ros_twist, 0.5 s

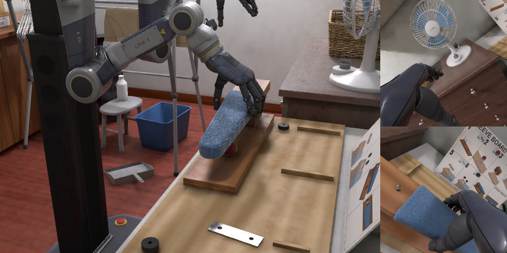R 462 -134 117, 0 6 -100, 100 5 0, 83, tips 15 -1 125, 21 99 126, 4 95 126, -13 95 122, -27 93 108. L 323 357 243, 34 0 -94, -94 0 -34, 96, tips 15 12 123, 21 -106 124, 4 -106 125, -13 -107 122, -28 -104 102. Base. Camera 705 -1077 477, -33 86 -39, 93 36 -1

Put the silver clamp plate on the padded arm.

right_twist: {linear: {x: -0.001, y: 0.000, z: 0.084}, angular: {x: 0.00, y: 0.00, z: 0.00}}
right_gripper: {position: 0.096}
right_thumb: {thumb_x: 0.000, thumb_y: -0.006, thumb_z: 0.000}
right_index: {index_x: 0.000, index_y: 0.009, index_z: -0.003}
right_middle: {middle_x: 0.000, middle_y: 0.006, middle_z: 0.000}
right_ring: {ring_x: 0.000, ring_y: 0.007, ring_z: 0.000}
right_little: {little_x: 0.000, little_y: 0.006, little_z: -0.002}
left_twist: {linear: {x: 0.000, y: 0.000, z: 0.000}, angular: {x: 0.00, y: 0.00, z: 0.00}}
left_gripper: {position: 0.096}
left_thumb: {thumb_x: 0.000, thumb_y: 0.000, thumb_z: 0.000}
left_index: {index_x: 0.000, index_y: 0.000, index_z: 0.000}
left_middle: {middle_x: 0.000, middle_y: 0.000, middle_z: 0.000}
left_ring: {ring_x: 0.000, ring_y: 0.000, ring_z: 0.000}
left_little: {little_x: 0.000, little_y: 0.000, little_z: 0.000}
cmd_vel: {linear: {x: 0.000, y: 0.000}, angular: {z: 0.000}}
